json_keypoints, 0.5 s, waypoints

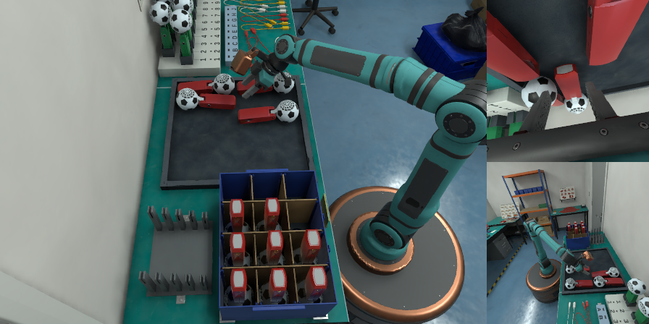R 626 -380 99, 64 4 -77, -7 100 -1, 54. Base. Camera 596 547 1014, 2 -55 -83, -100 -4 0
{"arm": {"points": [549.1, -385.0, 190.3, 628.8, -417.1, 98.7, 623.6, -342.9, 98.3]}, "base": [0.0, 0.0, 0.000]}

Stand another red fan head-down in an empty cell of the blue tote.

{"arm": {"points": [599.9, -385.0, 121.0, 679.1, -416.8, 28.8, 673.8, -342.6, 28.6]}}
